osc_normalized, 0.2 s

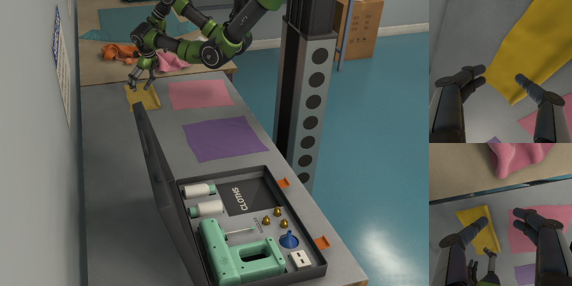R 410 -409 153, -2 0 -100, -100 3 2, 42, tips 0 -30 146, 12 29 146, -12 29 146. L 517 -208 73, 38 8 -92, -76 -55 -36, 50, tips 0 34 145, 12 -33 147, -12 -33 147. Base. Camera 563 1454 884, -18 -81 -56, -98 22 0

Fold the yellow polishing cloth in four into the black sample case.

[0.000, 0.000, 0.000, 0.000, 0.000, 0.000, 0.33, 0.000, 0.000, 0.000, 0.000, 0.000, 0.000, 0.000, 0.000, 0.000, -0.009, -0.032, 0.003, -0.054, 0.049, 0.209, 0.21, 0.000, 0.000, 0.000, 0.000, 0.000, 0.000, 0.000, 0.000, 0.000, 0.000, 0.000, 0.000]
